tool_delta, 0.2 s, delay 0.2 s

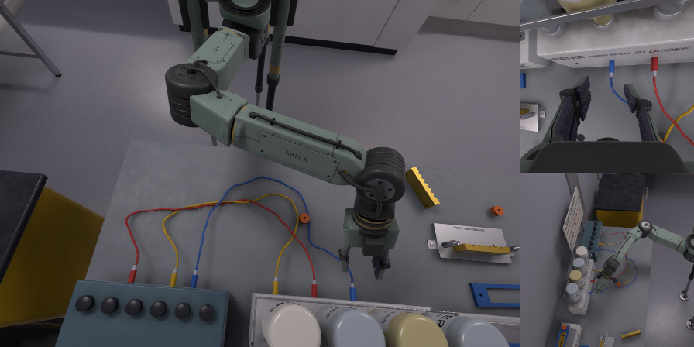R 256 566 46, 18 87 -46, -97 24 7, 55. Base. Camera 697, 6 91 41, 100 -7 0

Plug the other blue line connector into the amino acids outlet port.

R477486443503507500529 B500500500
